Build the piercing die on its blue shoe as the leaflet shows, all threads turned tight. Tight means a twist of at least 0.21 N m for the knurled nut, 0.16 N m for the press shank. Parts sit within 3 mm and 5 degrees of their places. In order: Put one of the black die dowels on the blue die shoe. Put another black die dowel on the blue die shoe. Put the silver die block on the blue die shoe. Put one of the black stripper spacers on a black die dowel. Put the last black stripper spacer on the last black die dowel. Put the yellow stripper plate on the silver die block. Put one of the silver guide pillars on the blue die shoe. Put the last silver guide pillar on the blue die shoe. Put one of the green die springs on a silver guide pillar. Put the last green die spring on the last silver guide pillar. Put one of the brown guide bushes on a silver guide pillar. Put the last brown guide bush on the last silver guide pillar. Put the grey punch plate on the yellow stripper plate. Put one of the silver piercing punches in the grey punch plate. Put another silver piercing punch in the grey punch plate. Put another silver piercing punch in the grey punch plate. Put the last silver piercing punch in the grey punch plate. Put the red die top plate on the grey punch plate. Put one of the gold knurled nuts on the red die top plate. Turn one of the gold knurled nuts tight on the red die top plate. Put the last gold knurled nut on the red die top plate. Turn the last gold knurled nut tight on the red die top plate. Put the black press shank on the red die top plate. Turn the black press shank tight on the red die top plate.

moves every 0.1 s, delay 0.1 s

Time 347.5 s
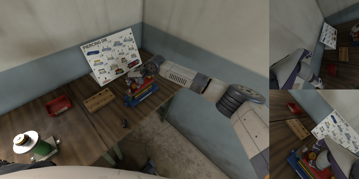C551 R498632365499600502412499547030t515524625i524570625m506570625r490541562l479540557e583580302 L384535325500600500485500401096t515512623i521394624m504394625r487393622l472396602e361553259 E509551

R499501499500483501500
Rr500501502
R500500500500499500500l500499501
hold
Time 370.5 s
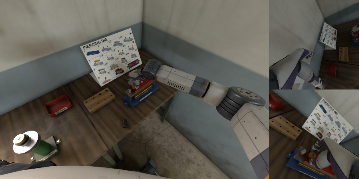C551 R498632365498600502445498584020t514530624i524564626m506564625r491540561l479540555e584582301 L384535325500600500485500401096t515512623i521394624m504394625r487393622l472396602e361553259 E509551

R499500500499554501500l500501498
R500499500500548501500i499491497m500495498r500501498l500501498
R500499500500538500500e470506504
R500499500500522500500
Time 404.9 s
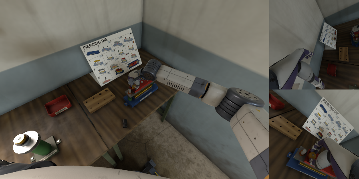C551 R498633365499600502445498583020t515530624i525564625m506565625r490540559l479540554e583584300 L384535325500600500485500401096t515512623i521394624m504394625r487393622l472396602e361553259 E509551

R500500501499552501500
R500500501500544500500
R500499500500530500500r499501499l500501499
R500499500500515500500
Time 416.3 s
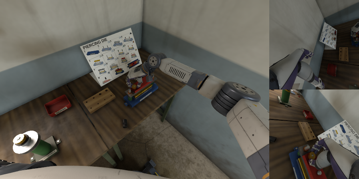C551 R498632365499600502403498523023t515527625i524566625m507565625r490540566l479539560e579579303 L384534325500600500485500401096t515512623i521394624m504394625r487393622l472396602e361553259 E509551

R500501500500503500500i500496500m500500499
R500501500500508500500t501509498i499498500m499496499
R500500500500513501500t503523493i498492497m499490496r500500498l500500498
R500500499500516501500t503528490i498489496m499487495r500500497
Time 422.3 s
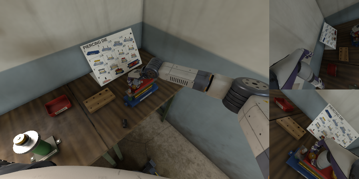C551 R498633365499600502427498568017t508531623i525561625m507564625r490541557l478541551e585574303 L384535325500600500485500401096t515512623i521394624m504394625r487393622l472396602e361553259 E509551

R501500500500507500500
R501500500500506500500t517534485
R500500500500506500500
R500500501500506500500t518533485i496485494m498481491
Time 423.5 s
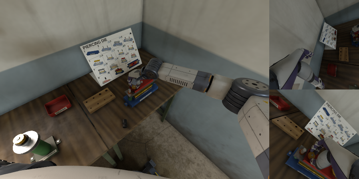C551 R498633365498600502431497572017t512530624i525563625m506562625r490543556l478542551e585574303 L383534325500600500485500401096t515512623i521394624m504394625r487393622l472396602e360553259 E509551

Rt499496500i500503500m500506500
Rt502493500i499507500m501508500r500499502l500499501
Rt504494500i499506500m501505499r500497503l501497503
Rt504497501i499503500m500502500r500498506l500499504
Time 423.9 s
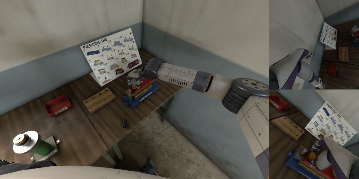C551 R498633365498600502431497572030t511524624i525569625m506570626r490542557l478541551e585574303 L383535325500600500485500401096t515512623i521394624m504394625r487393622l472396602e361553259 E509551

Rr500499504l500499503
Rt502501500i499500500m500499500r500500503l501499506
Rt501501500r500500502
Rr500500502
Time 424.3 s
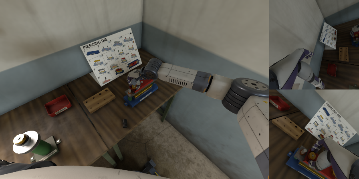C551 R498633365498600502431497573032t514523624i524570625m506570625r490540562l479539557e585574303 L383534325500600500485500401096t515512623i521394624m504394625r487393622l472396602e361553259 E509551

Rr500500502
Rr500500502
Rr500500502
hold
R500498500t500494500i500506500m500506500
R500490500
R500481500m500505500
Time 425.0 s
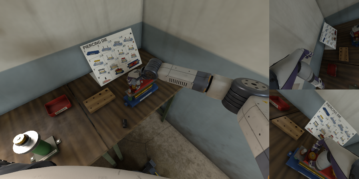C551 R498632365499600502431497573035t515522624i524572625m506571625r490540566l479539559e585574303 L383534325500600500485500401096t515512623i521394624m504394625r487393622l472396602e361553259 E509551

R500474500
R500474500
R500481500
hold
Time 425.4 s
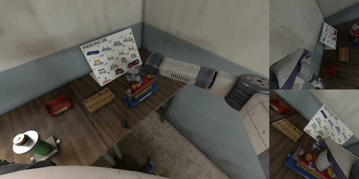C551 R498624365498600503431497573044t514517624i524576625m506576625r490540566l479539559e586570304 L383534325500600500485500401096t515512623i521394624m504394625r487393622l472396602e361553259 E509551

hold
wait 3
R499501500
hold
hold
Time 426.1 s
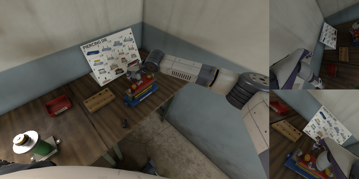C551 R498622365498600502431497573044t514517624i524576625m506576625r490540566l479539559e586569304 L383534325500600500485500401096t515512623i521394624m504394625r487393622l472396602e361553259 E509551

hold
R500500499 B500500501
L500500499 B500500508
B500500521
B500500536
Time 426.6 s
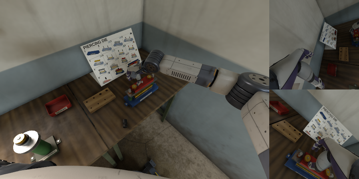C551 R498622365498600502431497573044t514517624i524576625m506576625r490540566l479539559e586569304 L383534325500600500485500401096t515512623i521394624m504394625r487393622l472396602e360553259 E509551

B500500550
B500500562
B500499570
B500499574
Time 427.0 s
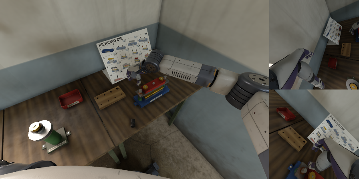C551 R498622365498600502431497573044t514517624i524576625m506576625r490540566l479539559e586569304 L383535325500600500485500401096t515512623i521394624m504394625r487393622l472396602e361553258 E509551

B500500576
R501500500 B500500574
B500500569
B500500559
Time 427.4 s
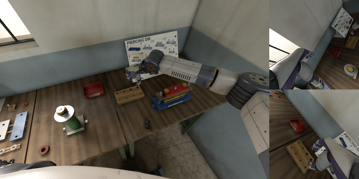C551 R498622365499600502431497573044t514517624i524576625m506576625r490540566l479539559e586569304 L383534325500600500485500401096t515512623i521394624m504394625r487393622l472396602e361553259 E509551

B500500548
B500500534
B500500519
hold
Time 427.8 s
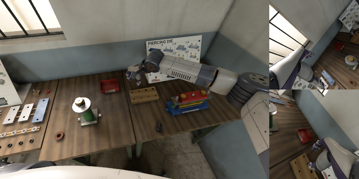C551 R498622365499600502431497573044t514517624i524576625m506576625r490540566l479539559e587569304 L383535325500600500485500401096t515512623i521394624m504394625r487393622l472396602e361553259 E509551

hold
hold
hold
hold
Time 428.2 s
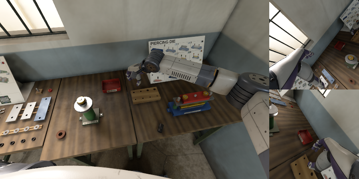C551 R498622365499600502431497573044t514517624i524576625m506576625r490540566l479539559e586569304 L383534325500600500485500401096t515512623i521394624m504394625r487393622l472396602e361553259 E509551

hold
E492500
E468500
E436500
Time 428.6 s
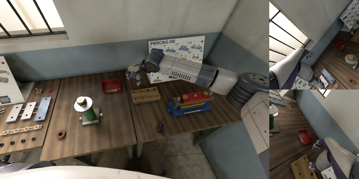C551 R497622365499600502431497572044t514517624i524576625m506576625r490540566l479539559e586570304 L383535325500600500485500401096t515512623i521394624m504394625r487393622l472396602e361553258 E509551

E408500
E399500
E413500
E444500
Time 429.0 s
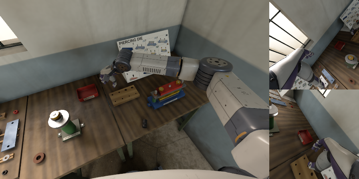C551 R456622358498600502412497548044t514517624i524576625m506576625r490540566l479539559e559570327 L360535285500600500516500401096t515512623i521394624m504394625r487393622l472396602e359553214 E491551

hold
hold
hold
hold
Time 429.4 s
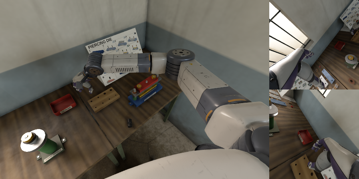C551 R432622347498600501405497530044t514517624i524576625m506576625r490540566l479539559e539570337 L352535257500600500535500406096t515512623i521394624m504394625r487393622l472396602e364553188 E480551

hold
hold
R513506493502497500500t501500500
R527513486503494499500
R542520479505492499500
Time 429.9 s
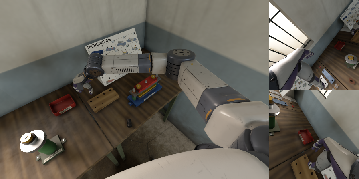C551 R435624346498600503404497527044t515517624i524576625m506576625r490540566l479539559e541570337 L352535257500600500535500406096t515512623i521394624m504394625r487393622l472396602e365553187 E480551

R548522475506490499500
R552524473506489499500
R552524472506489498500e548507493
R552525473506489498500e547504491
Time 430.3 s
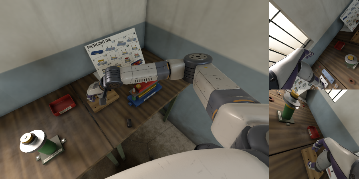C551 R453632337498599511401496514044t515517624i524576625m506576625r490540566l479539559e557574336 L352534257500600500535500406096t515512623i521394624m504394625r487393622l472396602e364553187 E480551

R552525472506489498500
R552525473506489498500
R553525472506489498500
R552525473506490499500
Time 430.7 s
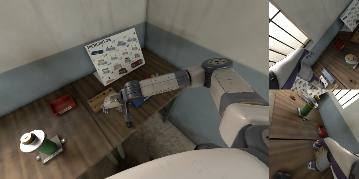C551 R473641327498598519400498500044t515517624i524576625m506576625r490540566l479539559e576576332 L352535257500600500535500406096t515512623i521394624m504394625r487393622l472396602e364553187 E480551

R549525474505490499500
R536526481504493499500
R521526489502495499500
R508518495501498499500
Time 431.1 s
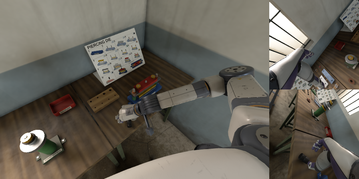C551 R490651318496597525401499488044t515517624i524576625m506576625r490540566l479539559e592578324 L352534257500600500535500406096t515512623i521394624m504394625r487393622l472396602e364553188 E480551

hold
R500501500
hold
hold
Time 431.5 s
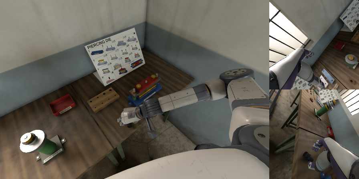C551 R491654317497597526401500487044t515517624i524576625m506576625r490540566l479539559e593580322 L352535257500600500535500406096t515512623i521394624m504394625r487393622l472396602e364553187 E480551

hold
hold
R499500501
hold
hold
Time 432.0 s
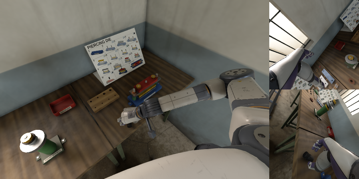C551 R491654318497597526401500487044t515517624i524576625m506576625r490540566l479539559e593580322 L352535257500600500535500406096t515512623i521394624m504394625r487393622l472396602e364553187 E480551

hold
R501508500
R501516500
R501521500
R500519500
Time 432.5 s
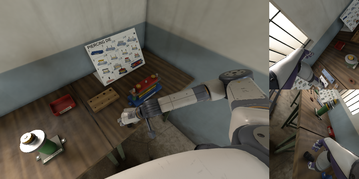C551 R491657318497597526401500487044t515517624i524576625m506576625r490540566l479539559e593581322 L352535257500600500535500406096t515512623i521394624m504394625r487393622l472396602e364553187 E480551

R500512500
hold
hold
hold
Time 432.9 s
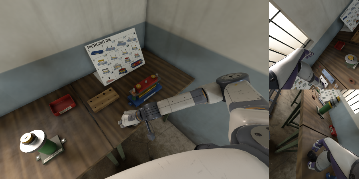C551 R491662318497597526401500487044t515517624i524576625m506576625r490540566l479539559e592584321 L352535257500600500535500406096t515512623i521394624m504394625r487393622l472396602e364553187 E480551

Rt500505500i500495500m500495500
hold
Rt500505500i500495500m500495500
Rt500504500i500495500m500495500
Rt500504500i500495500m500495500
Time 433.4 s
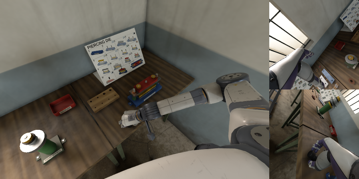C551 R491662318497597526401500487033t515522624i524571625m506571625r490540566l479539559e592584321 L352535257500600500535500406096t515512623i521394624m504394625r487393622l472396602e364553187 E480551

Rt500504500i500495500m500495500
Rt500504500i500495500m500495500
Rt500504500i500495500m500495500
Rt499500500i500495500m500499500
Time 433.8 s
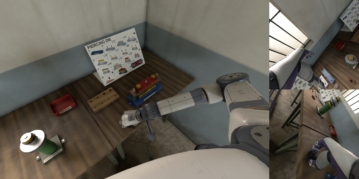C551 R491662318497597526401500487023t516526625i524564625m506565626r490540566l479539559e592584321 L352535257500600500535500406096t515512623i521394624m504394625r487393622l472396602e364553187 E480551

Rt499502499i500499499m500499499
Rt500509498i499498499m500496498r500500499l500500499
Rt501515496i499496498m500493497r500500497l500500498
R500500500500499500500t502517495i499493498m499492497l501500497
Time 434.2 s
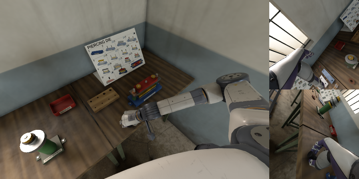C551 R491662318497597526401500487021t515527624i524563625m506564625r490540565l479539559e592584321 L352535257500600500535500406096t515512623i521394624m504394625r487393622l472396602e364553187 E480551

Rr500500497
R500495500t501515496r500500497l501501497
R500487500r500500497e501490504
R500484500r500500497l500500498
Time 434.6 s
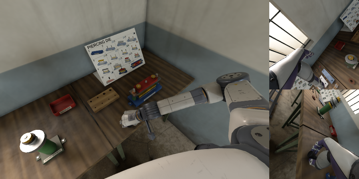C551 R491661318497597526401500486020t515529624i524563625m506564625r490540561l479539555e592584321 L352535257500600500535500406096t515512623i521394624m504394625r487393622l472396602e364553187 E480551

R500489500t501512497i499494499r500500497l500500498
R500496500t501511498i499495499m500494498l500500498
Rt501513497i499494498m500493498r500501498l500501498
Rt501515496i499493498
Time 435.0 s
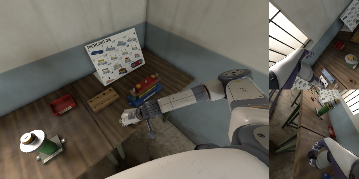C551 R491658318497597526401500486020t516528624i523563625m506564625r491540558l479540553e592581322 L352535257500600500535500406096t515512623i521394624m504394625r487393622l472396602e364553187 E480551

Rm500492497l500501499
Rr499501499l500501499e504508494
Re507516488
Re509522483
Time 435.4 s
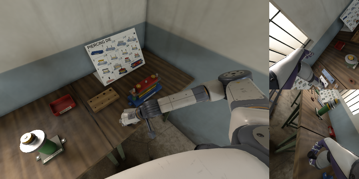C551 R491658318497597526401500486020t516528624i523562625m506564626r490541557l478541551e593582322 L352535257500600500535500406096t515512623i521394624m504394625r487393622l472396602e364553187 E480551

R500499500r500502499e508522482
Re507522481
Re506522481
Re505522481
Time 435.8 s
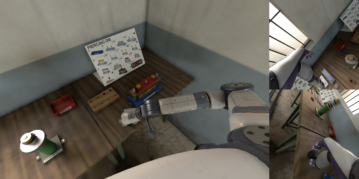C551 R491658318497597525401500486020t516528624i523562625m506564626r490543556l478541551e596590315 L352535257500600500535500406096t515512623i521394624m504394625r487393622l472396602e364553187 E480551

Re504523480
Re503520481
hold
hold
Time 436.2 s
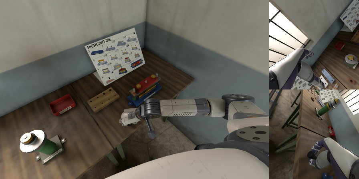C551 R491658318496597525401500486020t516528624i523562625m506564626r490543556l478541551e597598308 L352534257500600500535500406096t515512623i521394624m504394625r487393622l472396602e364553187 E480551

hold
hold
R500484500500501500500
R501467501499501501500
R503452505498504504500
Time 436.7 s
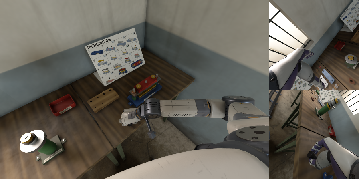C551 R491656318497597525401500487020t516528624i523562625m506564626r490543556l478541551e598599307 L352535257500600500535500406096t515512623i521394624m504394625r487393622l472396602e364553187 E480551

R505449510495507506500
R507459514492510509500
R509473518491512511500
R510487519490513512500
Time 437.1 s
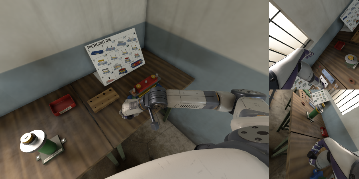C551 R492639321491597521400492495020t516528624i523562625m506564625r490543556l478541551e602591309 L352535257500600500535500406096t515512623i521394624m504394625r487393622l472396602e364553187 E480551

R510491519490514513500
R510494519490514513500
R510495519490514512500
R510495519490514512500
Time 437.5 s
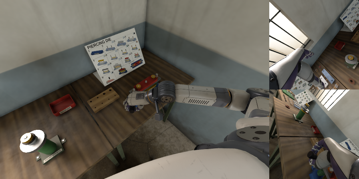C551 R496634328478597510404476515020t516528624i523562625m506564625r490543556l478541551e610586304 L352535257500600500535500406096t515512623i521394624m504394625r487393622l472396602e364553187 E480551

R510495519490514512500
R510494519490514513500
R510495518490513513500
R510495518490513512500
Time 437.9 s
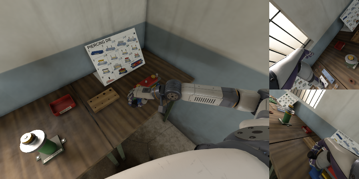C551 R499632335463593502413465536020t515528624i523562625m506564625r490543556l478541551e615583300 L352535257500600500535500406096t515512623i521394624m504394625r487393622l472396602e364553187 E480551

R511495518490514512500
R510495518490514512500
R510495518490514512500
R510495518491514512500
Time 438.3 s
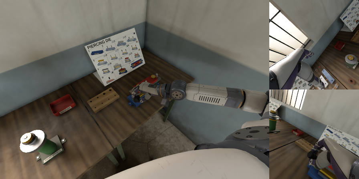C551 R502630341449586498428458556020t515528624i523562625m506564625r490543556l478541551e618581297 L352535257500600500535500406096t515512623i521394624m504394625r487393622l472396602e364553187 E480551

R510496518490514513500
R510496517490513513500
R510495518490513513500
R509495517490514512500
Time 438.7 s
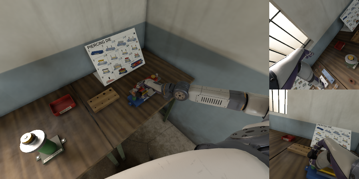C551 R505628348434576498447456573020t515528624i523562625m506564625r490543556l478541551e619582294 L352535257500600500535500406096t515512623i521394624m504394625r487393622l472396602e364553187 E480551

R509496517490514512500
R510496517490514512500
R510495517491514512500
R509496517490514512500
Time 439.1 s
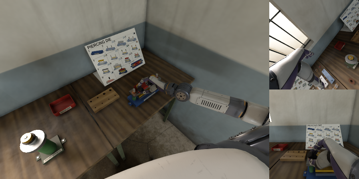C551 R508626355423564501468460586020t515528624i523562625m506564625r490543556l478541551e619591287 L352535257500600500535500406096t515512623i521394624m504394625r487393622l472396602e364553187 E480551

R509496517490514512500
R509496517490514512500
R509496517490514513500
R509496517490514513500
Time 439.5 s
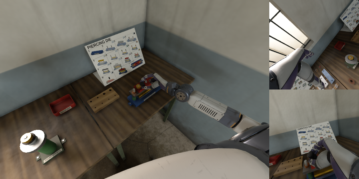C551 R511624362415551508491469595020t515528624i523562625m506564625r490543556l478541551e613605277 L352535257500600500535500406096t515512623i521394624m504394625r487393622l472396602e364553187 E480551

R509496516490514512500
R509496516490514512500
R508495516490514512500
R507495516491513512500
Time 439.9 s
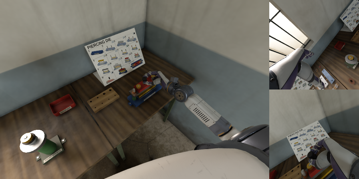C551 R515622369409538519513483598020t515528624i523562625m506564625r490543556l478541551e601618268 L352535257500600500535500406096t515512623i521394624m504394625r487393622l472396602e364553187 E480551

R506497515491513511500
R505506511493510509500
R503513507496506506500
R502512502498503503500
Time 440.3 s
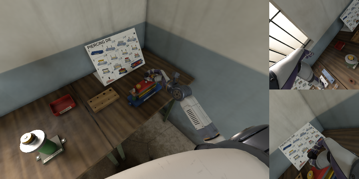C551 R517621375409527530530498595020t515528624i523562625m506564625r490543556l478541551e587628264 L352535257500600500535500406096t515512623i521394624m504394625r487393622l472396602e364553187 E480551

hold
hold
hold
hold
